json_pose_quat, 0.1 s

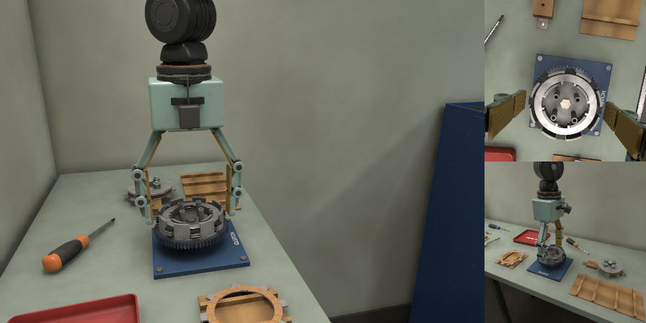R 799 -15 82, 0 0 -100, -77 -63 0, 138. Base. Camera 429 524 395, 42 -85 -32, -90 -44 0
{"arm": {"position": [0.799, -0.015, 0.082], "rotation": [0.002, -0.904, 0.427, -0.002], "gripper": 0.138}, "base": [0.000, 0.000, 0.000]}

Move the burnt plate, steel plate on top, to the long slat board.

{"arm": {"position": [0.799, -0.015, 0.081], "gripper": 0.120}}
